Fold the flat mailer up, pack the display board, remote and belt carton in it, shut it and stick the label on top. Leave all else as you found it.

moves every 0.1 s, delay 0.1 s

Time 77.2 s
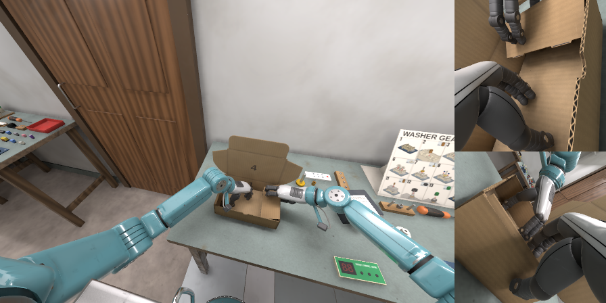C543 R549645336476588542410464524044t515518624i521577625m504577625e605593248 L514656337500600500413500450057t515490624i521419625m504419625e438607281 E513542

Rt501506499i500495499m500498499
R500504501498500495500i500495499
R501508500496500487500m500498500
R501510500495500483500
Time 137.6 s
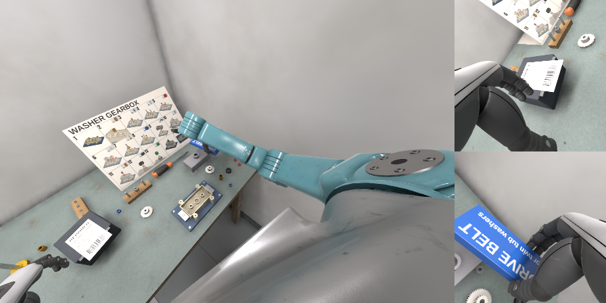C550 R483625361500600501547499588051t515515624i521580625m504580625e537595314 L399625248500600500544500410073t515497624i521410625m504409625e429607164 E465549

R494500478499481500500
R495500479499481500500
R495500479500482500500
R494500479500482500500
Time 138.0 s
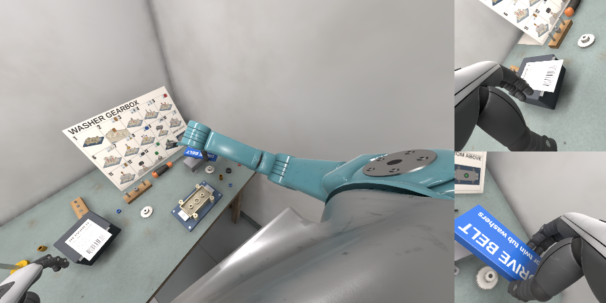C550 R481624352500600500520500598051t515515624i521580625m504580625e543598313 L399624248500600500544500410073t515497624i521410625m504409625e429607164 E465549

R494501479500481500500
R495500480500481500500
R495500480499482500500
R495500480499482500500e513498502
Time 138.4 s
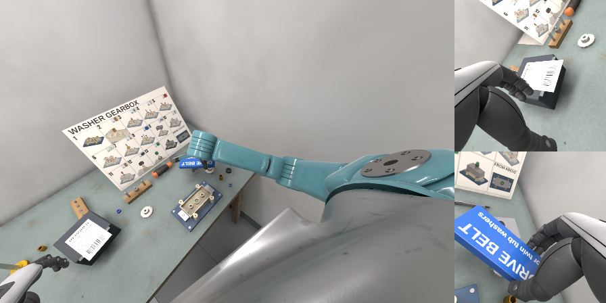C550 R478625342500600500489500599051t515515624i521580625m504580625e550599311 L399624248500600500544500410073t515497624i521410625m504409625e429607164 E465549

R495500479500481500500
R495500479500481501500
R495500479499482501500
R495500480499482500500
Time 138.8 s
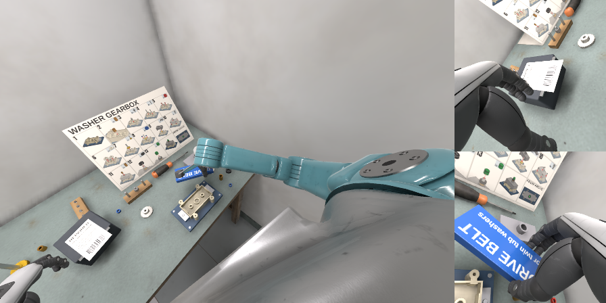C550 R476625333500600500462500593051t515515624i521580625m504580625e556598312 L399624248500600500544500410073t515497624i521410625m504409625e429607164 E465549

R494499480500482500500
R495500481500483500500
R497500488500489500500
hold
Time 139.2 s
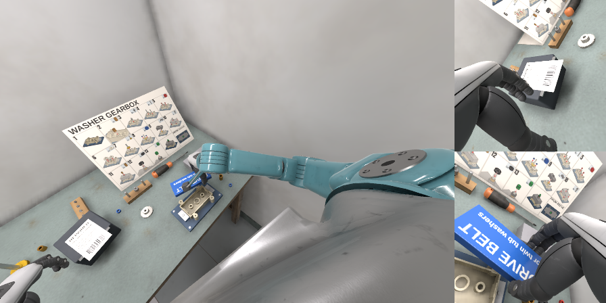C550 R474624325500600500442500582051t515515624i521580625m504580625e558598312 L399624248500600500544500410073t515497624i521410625m504409625e429607164 E465549

hold
Rt500515498m501495500
B500501500
B499504501
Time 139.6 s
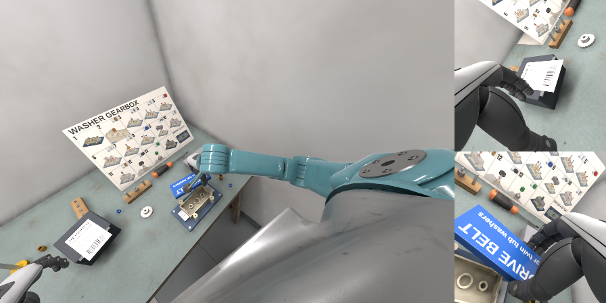C550 R474624325500600500442500581051t515515624i521580625m504580625e558598312 L399624248500600500544500410073t515497624i521410625m504409625e429607164 E465549

B498511503
B497519505
B496527508
B494534510
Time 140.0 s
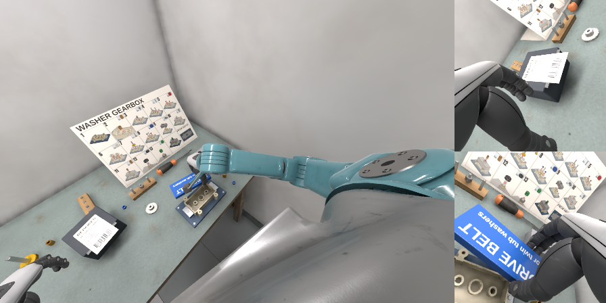C550 R474625325500600500442500581051t515515624i521580625m504580626e558598312 L399624248500600500544500410073t515497624i521410625m504409625e429607164 E465549

B493541511
B492547513
B491553515
B490557516
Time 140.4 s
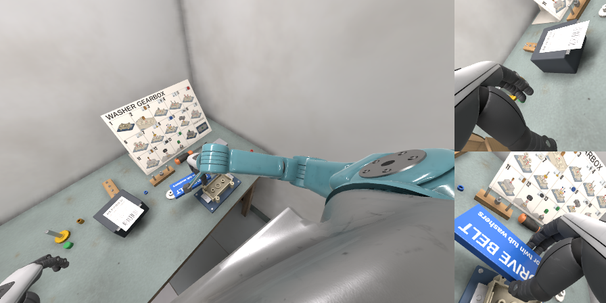C550 R474625325500600500442500581051t515515624i521580625m504580626e558598312 L399624248500600500544500410073t515497624i521410625m504409625e429607164 E465549

B490561517
B489564518
B488567518
B488569519
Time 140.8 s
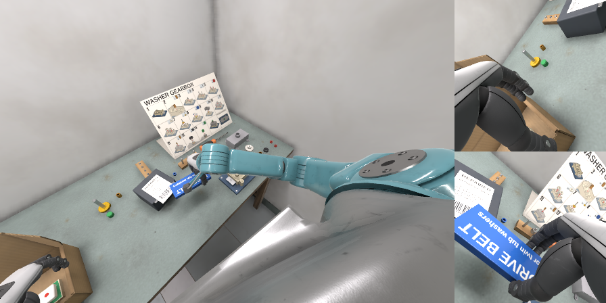C550 R474625325500600500442500581051t515515624i521580625m504580626e558598312 L399624248500600500544500410073t515497624i521410625m504409625e429607164 E465549

B488569519
B488568519
R501500500 B488567519
Rt502514498i500490499m500495499 B488565518
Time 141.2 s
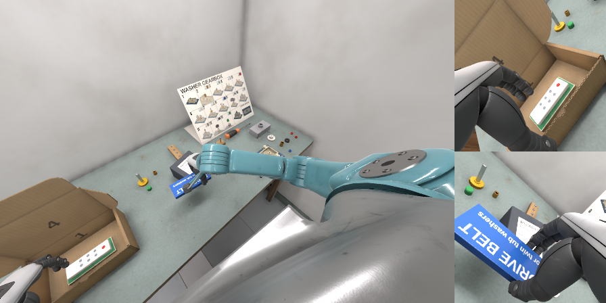C550 R474625325500600500442500581051t515515624i521580625m504580626e562598314 L399625248500600500544500410073t515497624i521410625m504409625e432607167 E465549

B489563517
B490559517
B491554516
B492548513
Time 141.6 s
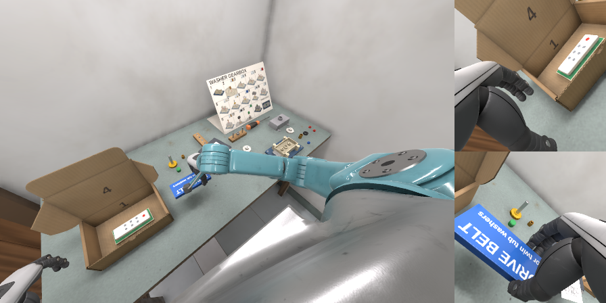C549 R474625325500600500442500581051t516514624i521580625m504580625e562598314 L399625248500600500544500410073t515497624i521410625m504409625e431607167 E465549

B493542511
B494536510
B495529509
B496522506
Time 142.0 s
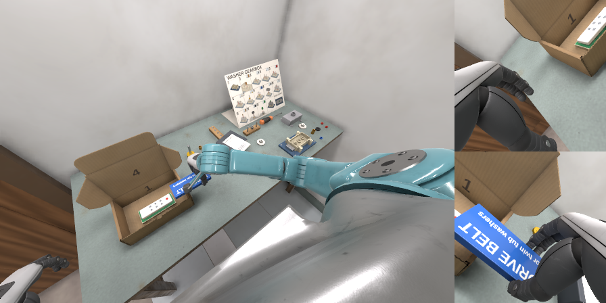C549 R474624325500600500442500581051t516514624i521580625m504580625e560598313 L399625248500600500544500410073t515497624i521410625m504409625e431607166 E465549

B498514504
B499506502
hold
hold
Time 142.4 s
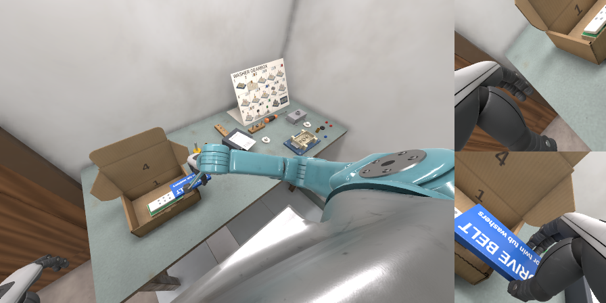C549 R474625325500600500442500581051t516514624i521580625m504580625e559598312 L399625248500600500544500410073t515497624i521410625m504409625e430607164 E465549

hold
hold
hold
E514498
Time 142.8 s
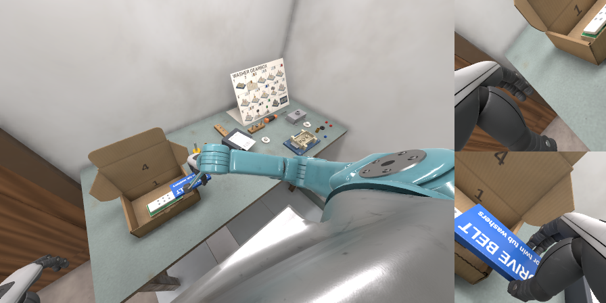C550 R474625325500600500442500581051t516514624i521580625m504580625e559598312 L399624248500600500544500410073t515497624i521410625m504409625e429607164 E465549

E540493
E568489
E582487
E574489
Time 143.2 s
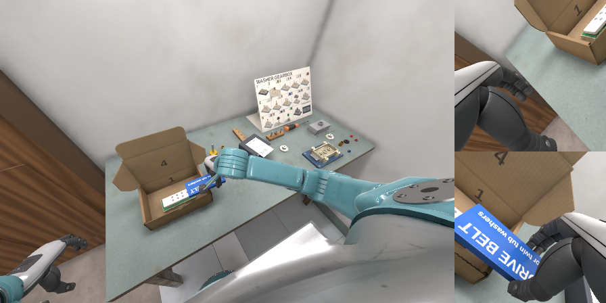C548 R492625328500600500458500591051t516514624i521580625m504580625e573598300 L404625266500600500527500404073t515497624i521410625m504409625e419607178 E475547

E548493
hold
hold
hold
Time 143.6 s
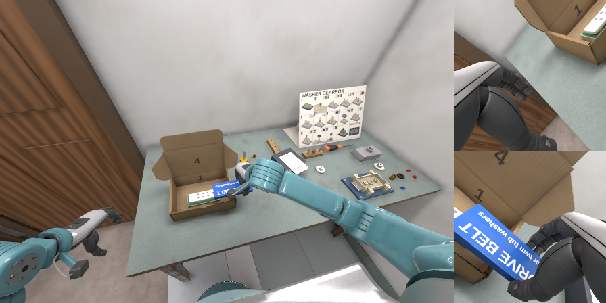C546 R514626327500600500478500598051t516514624i521580625m504580625e586599282 L415626285500600500506500400073t515497624i521410625m504409625e410608196 E487545

hold
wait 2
R479501498
R458503497
R448505502
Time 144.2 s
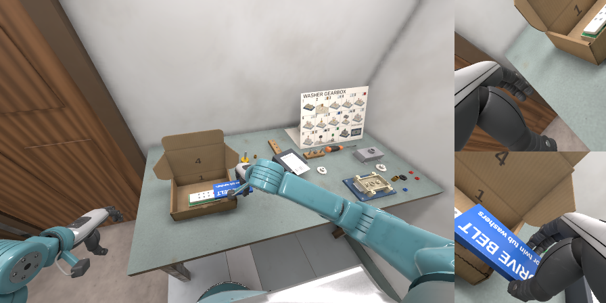C546 R508626326500600500478500598051t516514624i521580625m504580625e578601284 L415626285500600500505500400073t515497624i521410625m504409625e410608196 E488545

R451509508
R456515514
R462521517500499501500
R476530513e482500501
